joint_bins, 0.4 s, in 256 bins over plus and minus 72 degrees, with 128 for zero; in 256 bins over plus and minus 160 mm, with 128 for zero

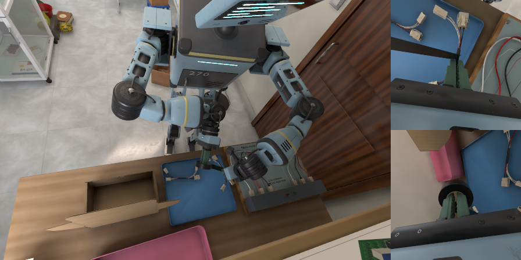R joints 117 18 -104 118 33 -99 10, 533 -60 185, 82 -15 -56, -57 -11 -81, 6. L joints 115 18 -105 75 -71 77 -108, 530 67 82, -22 -12 -97, -33 94 -5, 3. Torso joints 417. Base. Camera 772 -244 860, -50 21 -84, 8 98 19

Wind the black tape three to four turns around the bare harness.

118 118 127 111 136 125 136 70 118 115 127 101 132 139 101 0 126 128 128 128
